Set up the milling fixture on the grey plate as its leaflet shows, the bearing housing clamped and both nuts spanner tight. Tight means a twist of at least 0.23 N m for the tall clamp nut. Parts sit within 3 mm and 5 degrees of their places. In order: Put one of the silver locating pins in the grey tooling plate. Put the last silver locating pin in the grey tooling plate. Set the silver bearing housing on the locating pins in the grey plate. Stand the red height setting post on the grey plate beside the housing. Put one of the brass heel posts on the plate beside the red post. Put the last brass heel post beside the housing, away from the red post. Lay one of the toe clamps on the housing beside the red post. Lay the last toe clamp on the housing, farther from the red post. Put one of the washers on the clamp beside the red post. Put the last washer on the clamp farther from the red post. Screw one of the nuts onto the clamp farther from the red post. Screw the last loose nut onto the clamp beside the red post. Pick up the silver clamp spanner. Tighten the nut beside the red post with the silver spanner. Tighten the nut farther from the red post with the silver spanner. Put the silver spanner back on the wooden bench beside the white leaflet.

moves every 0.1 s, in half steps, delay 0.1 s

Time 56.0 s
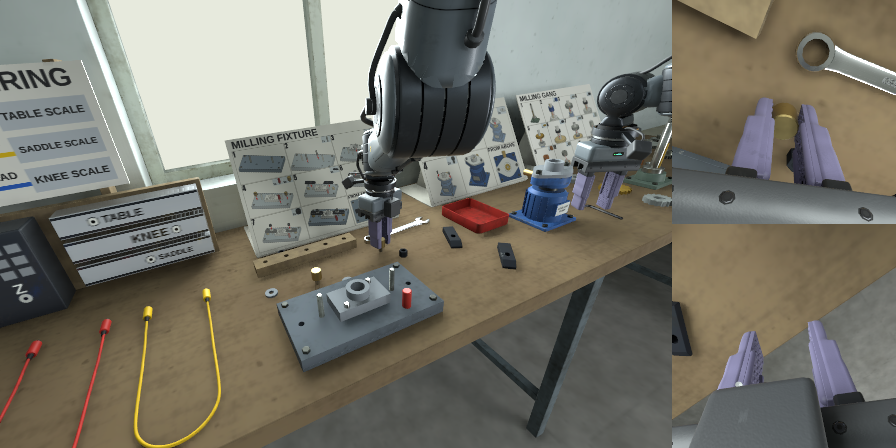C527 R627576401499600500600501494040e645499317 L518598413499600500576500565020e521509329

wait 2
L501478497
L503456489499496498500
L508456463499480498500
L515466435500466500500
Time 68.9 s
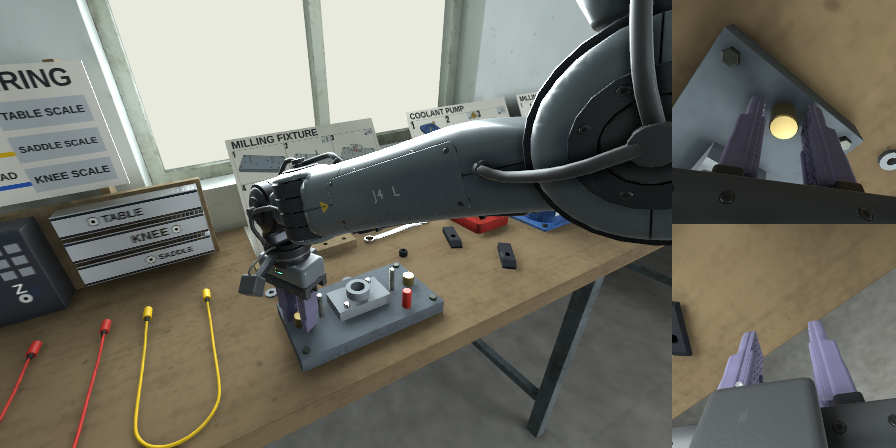C527 R627576401499600500600501494040e645499317 L478595349500600501418500557031e538508290

L500474500
L500454500500492500508
L505444497500470500500
L509444495499448498500
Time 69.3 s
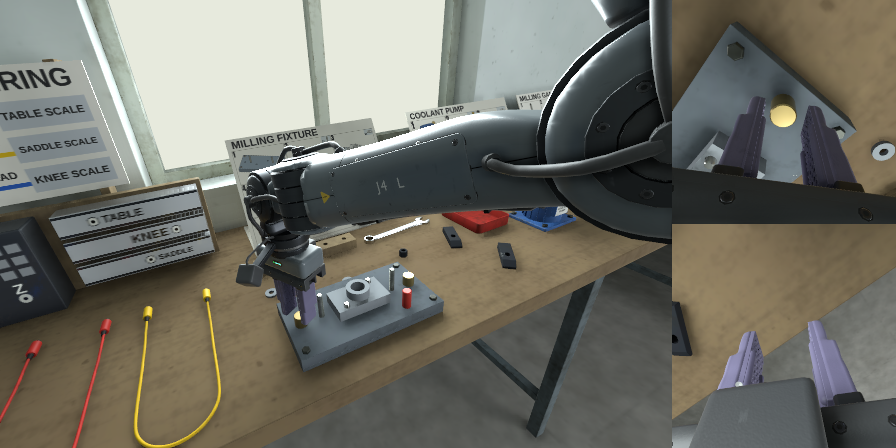C527 R627576401499600500600501494040e645499317 L477588349500600501415499552031e542507289

L510452494499438498500
L509456495500436500500
L509458495498438501500
L509458495497438499500
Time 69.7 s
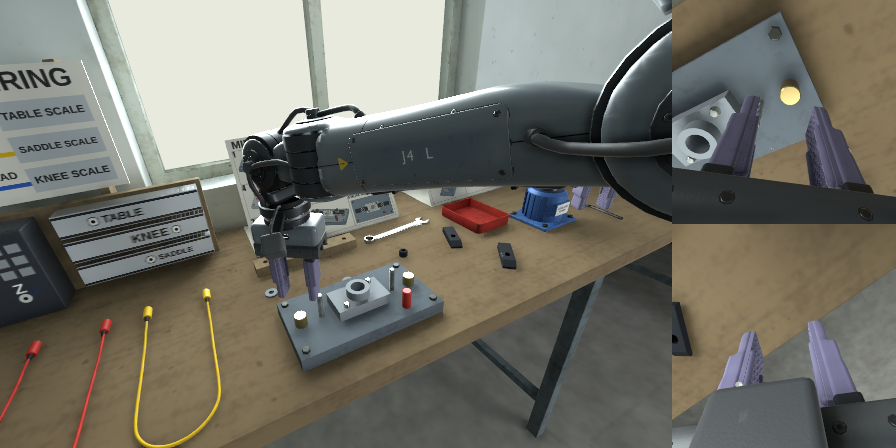C527 R627576401499600500600501494040e645499317 L480577348500600501400500508039e546506287

L508460493499440498500
L509464495500446500500
L507474496500460500500
L502484496499474498500
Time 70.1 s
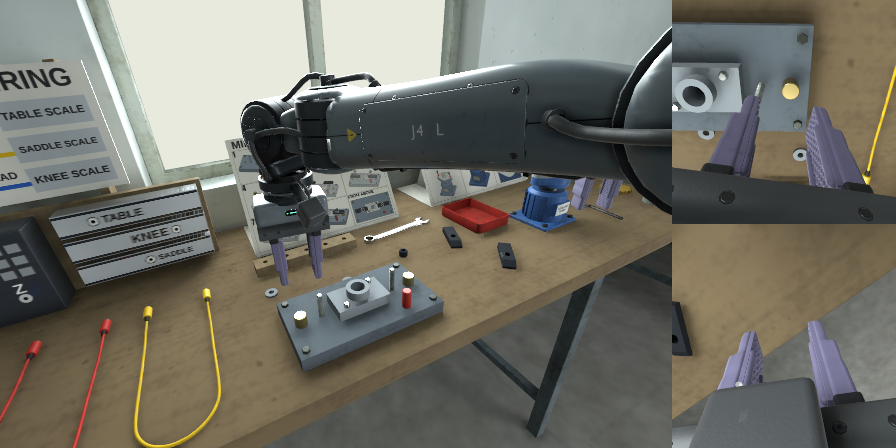C527 R627576401499600500600501494040e645499317 L482568347500600500406500466039e545505283

L503492501499488498500
L501496502500496500500
hold
hold
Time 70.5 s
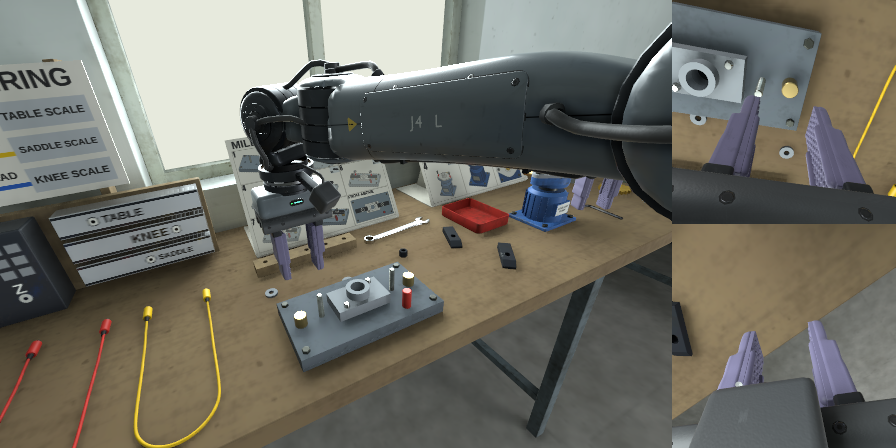C527 R627576401499600500600501494040e645499317 L482566346500600500410500457039e544505282

B500501500
B502507500
B506518500
B511531500
